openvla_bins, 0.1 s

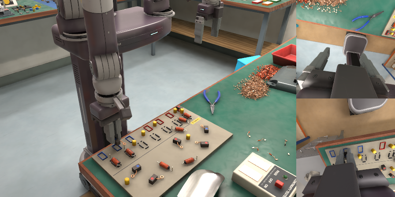R -98 108 722, 1 84 54, 73 -38 57, 11. L 223 -237 969, 0 84 54, -72 37 -58, 94. Base. Camera 526, -1 -84 -54

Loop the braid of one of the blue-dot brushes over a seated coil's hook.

128 129 129 128 128 129 1 128 128 128 128 128 128 255 128 128 128
